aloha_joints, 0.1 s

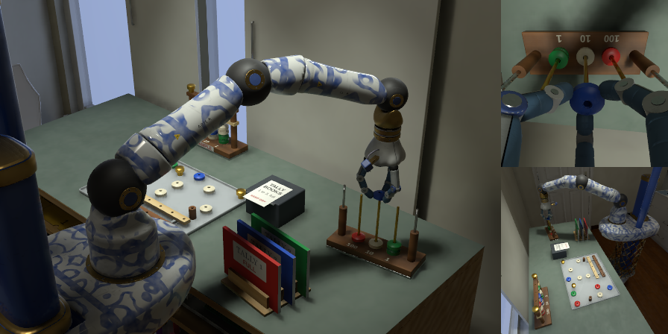R joints 8 60 -32 54 29 73 -103, 634 -225 178, 0 1 -100, 38 93 1, 27, tips 0 -20 146, 21 12 146, -17 10 146. Torso joints 571. Base. Camera -578 -989 1029, 62 61 -49, 70 -72 -1
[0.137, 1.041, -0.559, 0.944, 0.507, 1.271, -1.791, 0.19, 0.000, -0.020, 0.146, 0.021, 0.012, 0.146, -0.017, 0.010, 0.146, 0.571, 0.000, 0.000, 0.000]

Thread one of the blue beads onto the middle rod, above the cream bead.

[0.138, 1.058, -0.550, 0.957, 0.510, 1.241, -1.794, 0.09, 0.000, -0.011, 0.142, 0.007, 0.005, 0.140, -0.003, 0.004, 0.139, 0.571, 0.000, 0.000, 0.000]
